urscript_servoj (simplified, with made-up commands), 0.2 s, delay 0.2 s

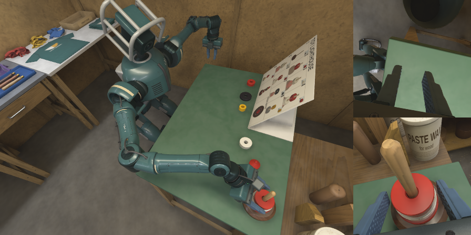R joints 94 48 -85 69 -112 52 28, 717 -357 879, 76 -1 -64, -1 -100 0, 70. L joints 147 88 -118 131 112 -111 -44, 279 351 881, -1 1 -100, 100 0 -1, 32. Torso joints 183. Base. Camera 582 -552 1506, -37 49 -79, 88 46 -13
right: servoj([1.6342, 0.8322, -1.4901, 1.2037, -1.9480, 0.9052, 0.4872])
right: rq_move(93)
left: servoj([2.5661, 1.5284, -2.0561, 2.2782, 1.9477, -1.9361, -0.7656])
left: rq_move(181)
set_torso([0.183])
set_base([0.000, 0.000, 0.0000])

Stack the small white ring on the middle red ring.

right: servoj([1.6576, 0.9615, -1.4804, 1.4474, -1.9938, 0.9771, 0.5955])
set_base([0.000, 0.000, -0.0001])
